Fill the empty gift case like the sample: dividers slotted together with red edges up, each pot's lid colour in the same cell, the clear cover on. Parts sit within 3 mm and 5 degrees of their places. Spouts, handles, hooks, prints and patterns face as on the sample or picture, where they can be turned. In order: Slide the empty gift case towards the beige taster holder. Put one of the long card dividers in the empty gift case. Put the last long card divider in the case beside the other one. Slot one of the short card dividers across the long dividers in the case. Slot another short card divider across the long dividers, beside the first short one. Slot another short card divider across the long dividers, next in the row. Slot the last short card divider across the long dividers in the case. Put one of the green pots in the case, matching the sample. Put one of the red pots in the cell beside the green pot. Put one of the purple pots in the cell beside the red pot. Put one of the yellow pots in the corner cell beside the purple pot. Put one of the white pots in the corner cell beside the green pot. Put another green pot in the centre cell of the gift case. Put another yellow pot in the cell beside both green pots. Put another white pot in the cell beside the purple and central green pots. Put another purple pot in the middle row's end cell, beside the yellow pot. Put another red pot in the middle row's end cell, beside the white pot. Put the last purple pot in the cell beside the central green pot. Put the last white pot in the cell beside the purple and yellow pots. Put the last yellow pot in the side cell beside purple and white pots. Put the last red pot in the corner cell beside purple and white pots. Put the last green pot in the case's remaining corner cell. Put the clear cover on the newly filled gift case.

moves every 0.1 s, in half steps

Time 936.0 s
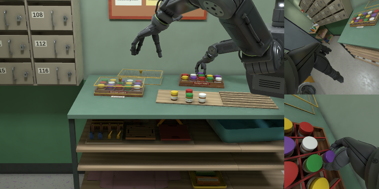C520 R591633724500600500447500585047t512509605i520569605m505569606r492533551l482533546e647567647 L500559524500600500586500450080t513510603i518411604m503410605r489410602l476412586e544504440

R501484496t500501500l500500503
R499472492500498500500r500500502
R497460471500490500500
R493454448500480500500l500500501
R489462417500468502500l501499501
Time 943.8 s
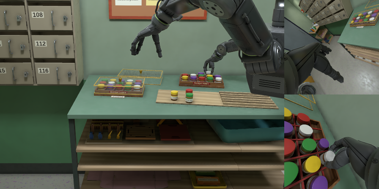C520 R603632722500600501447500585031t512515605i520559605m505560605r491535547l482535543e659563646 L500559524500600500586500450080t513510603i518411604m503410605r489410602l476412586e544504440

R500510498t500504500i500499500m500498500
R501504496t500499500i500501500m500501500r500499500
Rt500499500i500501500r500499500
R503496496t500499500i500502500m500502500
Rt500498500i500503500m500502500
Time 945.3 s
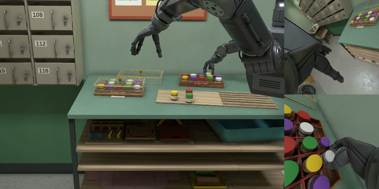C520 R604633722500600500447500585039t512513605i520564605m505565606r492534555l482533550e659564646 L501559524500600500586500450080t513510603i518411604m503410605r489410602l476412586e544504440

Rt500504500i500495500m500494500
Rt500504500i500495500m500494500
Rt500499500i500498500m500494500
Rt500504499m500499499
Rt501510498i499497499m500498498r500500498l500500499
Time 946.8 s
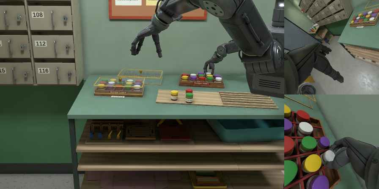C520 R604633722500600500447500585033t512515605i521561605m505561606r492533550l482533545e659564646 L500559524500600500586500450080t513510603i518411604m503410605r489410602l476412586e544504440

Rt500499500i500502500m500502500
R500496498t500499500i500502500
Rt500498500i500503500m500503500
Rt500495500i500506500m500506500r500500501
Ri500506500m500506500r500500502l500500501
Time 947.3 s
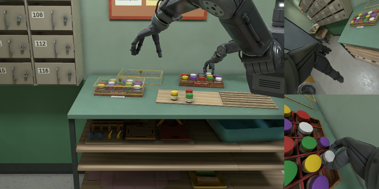C520 R604633722500600500447500585042t512511605i521566605m505566606r492533551l482533546e658564646 L500559524500600500586500450080t513510603i518411604m503410605r489410602l476412586e544504440

Rl500500503
Rt500499500r500500502
Ri499501500r500500502l500499502
R503488496l500500501
R503476496
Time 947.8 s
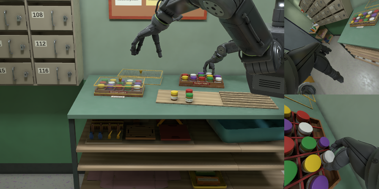C520 R604632722500600500447500585047t512509605i520569605m505568606r492533554l482533549e659564646 L500559524500600500586500450080t513510603i518411604m503410605r489410602l476412586e544504440

R500460498r500501501
R500452498498500500500
R500456498
R501470496
R501484496
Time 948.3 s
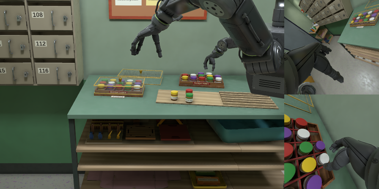C520 R604624722500600500447501585047t512509605i520569605m505568606r492534555l482533550e661561646 L501559524500600500586500450080t513510603i518411604m503410605r489410602l476412586e544504440

hold
R500496498
hold
hold
B501501505
B505502519
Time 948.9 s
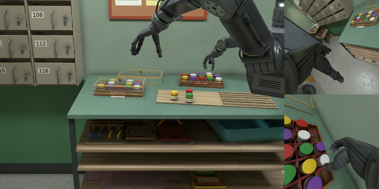C520 R602624722500600499446501584047t512509605i520569605m505568606r492534555l482533550e660561646 L500559523500600500587500451080t513510603i518411604m503410605r489410602l476412586e544504440

B510505538
B514507551
B514508553
B512506546
B508504530
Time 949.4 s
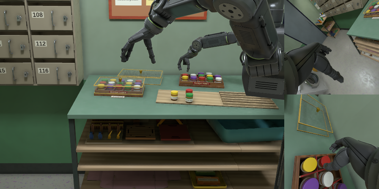C520 R559624714501600500432501574047t512509605i520569605m505568606r492534555l482533550e632561649 L493559500500600500594500466080t513510603i518411604m503410605r489410602l476412586e551504427

hold
hold
hold
hold
hold
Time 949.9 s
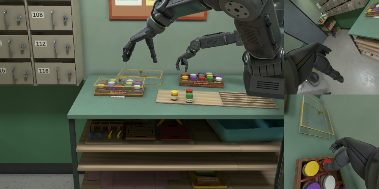C520 R558624714500600499432501573047t512509605i520569605m505568606r492534555l482533550e629561649 L494559500500600500594500467080t513510603i518411604m503410605r489410602l476412586e552504426

hold
hold
hold
hold
hold
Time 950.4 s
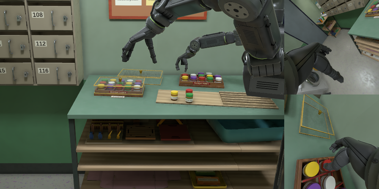C520 R558624714500600500432501573047t512509605i520569605m505568606r492534555l482533550e628561649 L494559499500600500594500467080t513510603i518411604m503410605r489410602l476412586e552504425

hold
R497498485500496500500
R494498468500492500500
R489496439500482500500
R481496411500474500500
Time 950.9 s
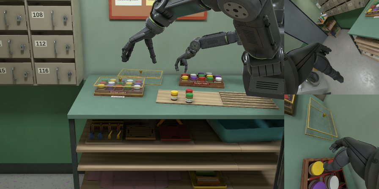C520 R557624707500600500427501569047t512509605i520569605m505568606r492534555l482533550e631560649 L494559499500600500594500467080t513510603i518411604m503410605r489410602l476412586e552504426

R472498383500464500500
R468498364500458500500
R464498351500454502500
R465498347498452502500
R465498347498452500500
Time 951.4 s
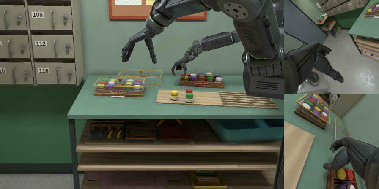C520 R550624678500600501410500543047t512509605i520569605m505568606r492534555l482533550e638556648 L494559499500600500594500467080t513510603i518411604m503410605r489410602l476412586e552504426

R465498347498452500500
R463498347498452500500
R463498347498452502500
R464500353498454502500
R468502362500456500500
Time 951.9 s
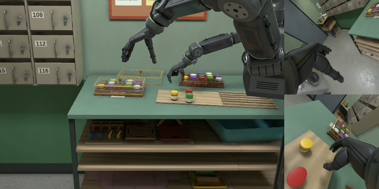C520 R542624647500600501400500509047t512509605i520569605m505568606r492534555l482533550e637557648 L494559499500600500594500467080t513510603i518411604m503410605r489410602l476412586e552504426

R473506379500462500500
R477508402500470500500
R485510434498480500500
R492510464
R499506486
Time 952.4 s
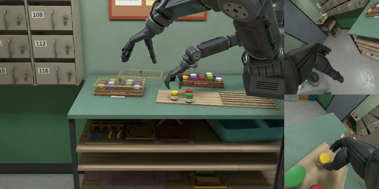C520 R538626630500600501400501492047t512509605i520569605m505568606r492534555l482533550e631561649 L494559499500600500594500467080t513510603i518411604m503410605r489410602l476412586e552504426

R501502494
hold
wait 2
R502506498500500502500
R505516497
R505528497e494502501
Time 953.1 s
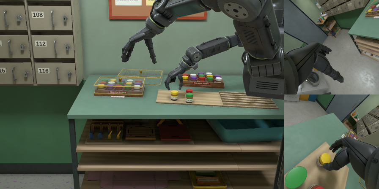C520 R538628630500600500400500492047t512509605i520569605m505568606r492534555l482533550e631562649 L494559499500600500594500467080t513510603i518411604m503410605r489410602l476412586e552504426

R504534499t500503500i500497500m500497500
R502528498t500505500i500495500m500495500
R502518498m500495500
R502510498t500505500i500495500m500494500
Rt500504500i500495500m500495500
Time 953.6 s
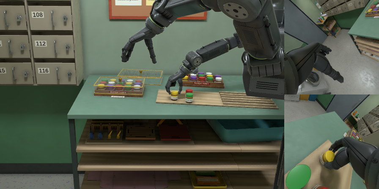C520 R538633630500600500400500491037t512514605i520564605m505563606r492534555l482533550e630563649 L494559499500600500594500467080t513510603i518411604m503410605r489410602l476412586e552504426

Rt500504500i500495500m500494500
Rt500499500i500495500m500500499
Rt500504499i500499499m500498499
Rt501509498i500498499m500496498r500500499l501500499
Rt501514498i500497499m500494499r500500497l501500498
